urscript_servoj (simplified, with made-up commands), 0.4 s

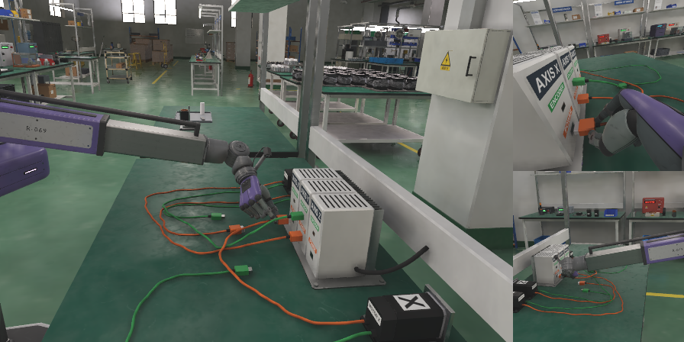R joints -29 79 248 -57 -73 150, 825 236 45, 70 -2 -71, -1 -100 2, 0, tips 16 35 122, 16 65 123, 7 33 71, -8 29 64, -17 30 57. Torso joints 611. Base. Camera 996 -693 499, -23 92 -32, 97 25 4
servoj([-0.5102, 1.3854, 0.248, -1.0028, -1.2824, 2.6096])
rq_move(255)
set_thumb([0.016, 0.035, 0.122])
set_index([0.016, 0.065, 0.123])
set_middle([0.007, 0.033, 0.071])
set_ring([-0.008, 0.029, 0.064])
set_little([-0.017, 0.030, 0.057])
set_torso([0.611])
set_base([0.000, 0.000, 0.0000])

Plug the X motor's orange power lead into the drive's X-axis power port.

servoj([-0.5134, 1.3904, 0.265, -0.9997, -1.3285, 2.6310])
rq_move(254)
set_thumb([0.017, 0.044, 0.119])
set_index([0.017, 0.055, 0.121])
set_little([-0.016, 0.031, 0.058])
